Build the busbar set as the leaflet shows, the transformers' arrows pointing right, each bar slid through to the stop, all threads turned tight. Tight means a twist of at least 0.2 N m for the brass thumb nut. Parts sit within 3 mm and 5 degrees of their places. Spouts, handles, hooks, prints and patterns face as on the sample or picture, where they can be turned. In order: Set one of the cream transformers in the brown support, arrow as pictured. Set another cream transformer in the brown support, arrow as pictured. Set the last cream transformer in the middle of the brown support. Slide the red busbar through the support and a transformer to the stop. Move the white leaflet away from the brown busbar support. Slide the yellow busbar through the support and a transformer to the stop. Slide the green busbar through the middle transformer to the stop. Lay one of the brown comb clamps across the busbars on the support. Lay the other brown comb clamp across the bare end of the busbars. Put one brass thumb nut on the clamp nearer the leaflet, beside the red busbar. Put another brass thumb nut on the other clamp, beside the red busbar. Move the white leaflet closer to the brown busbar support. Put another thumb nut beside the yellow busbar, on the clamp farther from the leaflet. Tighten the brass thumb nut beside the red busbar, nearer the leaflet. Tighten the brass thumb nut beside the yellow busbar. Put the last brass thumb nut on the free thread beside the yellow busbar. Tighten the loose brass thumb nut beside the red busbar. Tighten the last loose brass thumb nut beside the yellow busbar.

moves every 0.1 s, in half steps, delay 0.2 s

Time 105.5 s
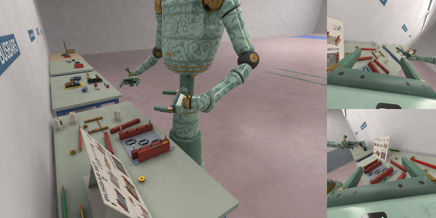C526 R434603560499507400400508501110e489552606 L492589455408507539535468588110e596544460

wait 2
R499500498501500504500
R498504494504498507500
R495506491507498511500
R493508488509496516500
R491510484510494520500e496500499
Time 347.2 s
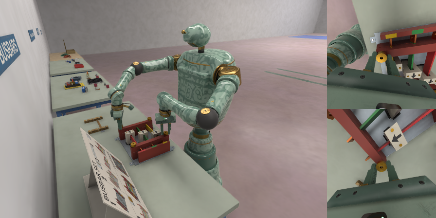C526 R428650493500600500490500400028e452573558 L500651472500600501400500508028e543592414

R500500500500608500500 L502500499500608500500
R500500500500608500500 L502500499500608500500
R500500500500608500500 L500500500500608500500e485458500
R500500500500608500500 L500500500500608500500
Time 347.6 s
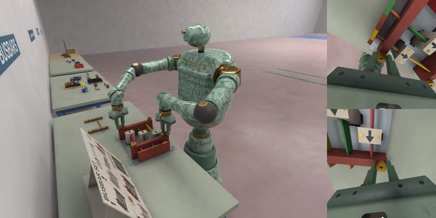C526 R429650493500600500420500440028e452575558 L501651472501600500439500580028e540584413

R500500500500608500500 L500500500500608500500
R500500500500608500500e501516504 L500500500500608500500
R500500500500608500500 L500500500500608500500
R500500500500608500500 L500500500500608500500
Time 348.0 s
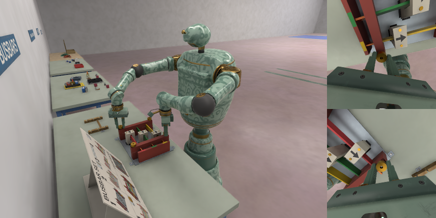C526 R429650493500600500402500519028e452578559 L501651472501600500518500598028e537576414

R500500500500608500500 L500500500500608500500
R500500500500608500500 L501500502500610500500
R500500500500608500500 L501500502500608500500
R500500500500608500500 L501500502500608500500
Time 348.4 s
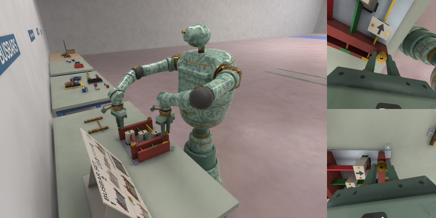C526 R429650493500600500448500585028e452581560 L501651472500600500585500553028e535569415

R500500500500608500500 L501500502500608500500
R500500500500608500500 L501500502500608500500
R500500500500608500500 L501500502500610500500
R500500500500608500500 L501500502500610500500
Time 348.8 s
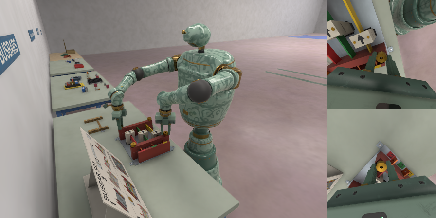C526 R429650493500600500528500596028e453583560 L501651472500600500596500473028e533563417

R500500500500608500500e504522501 L502500501500608500500
R500500500500608500500 L502500501500608500500
R500500500500610500500 L502500501500608500500
R500500500500608500500 L502500501500608500500
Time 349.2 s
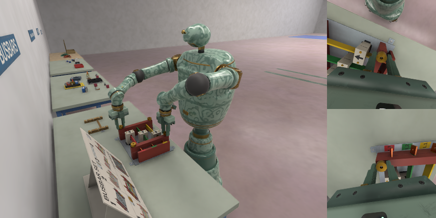C526 R429650493500600500590500544028e453587561 L501651472500600500544500410028e531557419

R501500502500608500500 L502500501500608500500
R501500502500608500500 L502500501500608500500
R501500502500600500500 L502500499498600501500
R501500502500562500500 L502500499498562501500
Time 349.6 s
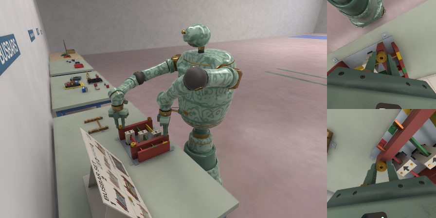C526 R429650493500600500593500464028e454591561 L501651472500600501464501407028e530552422

R501500502500522500500 L502500499500522500500
hold
hold
R501500502500498500511 L502500499498498501511
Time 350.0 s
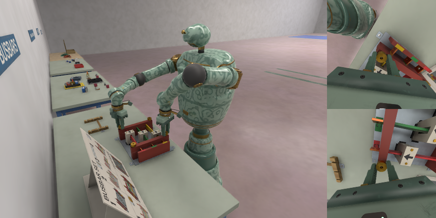C526 R429650493500600500579500439028e455592560 L501651472500600501439501421028e529550424

hold
hold
R502498499
R502498499500492500500 L500498500500492500500
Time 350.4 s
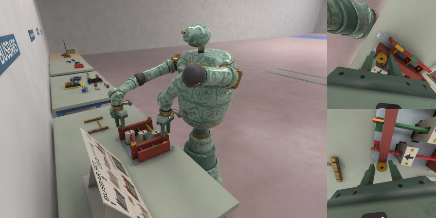C526 R428650493500600500579500439039e455592561 L501651472500600500439500420039e529550424

R502498499500454500500 L500498500500454500500
R500500500500414500500 L501500502500414500500
R500500500500396500500 L501500502500396500500
R500498500500392500500 L500498500500392500500
